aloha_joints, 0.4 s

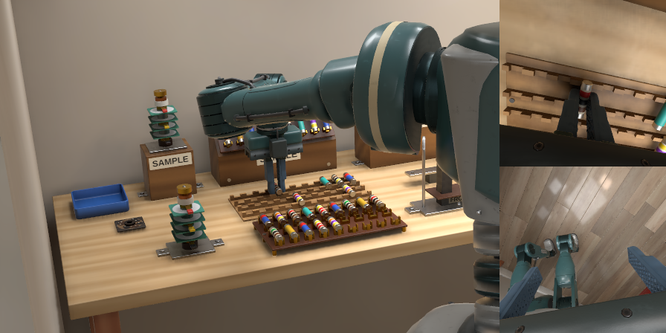R joints -6 118 27 128 124 -87 46, 306 -294 289, 0 0 -100, 0 -100 0, 110. L joints 21 76 -26 72 79 -82 -146, 384 603 25, 0 -1 -100, 71 -71 1, 11. Torso joints 373. Base. Camera -1017 -179 648, 81 48 -34, 49 -87 -7
[0.366, 1.327, -0.446, 1.264, 1.385, -1.438, -2.555, 0.10, -0.108, 2.065, 0.478, 2.235, 2.166, -1.522, 0.797, 1.00, 0.373, 0.000, 0.000, 0.000]

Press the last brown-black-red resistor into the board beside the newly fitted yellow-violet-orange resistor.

[0.225, 1.507, -0.419, 1.493, 1.534, -1.371, -2.412, 0.00, -0.107, 2.063, 0.477, 2.235, 2.166, -1.523, 0.797, 1.00, 0.373, 0.000, 0.000, 0.000]
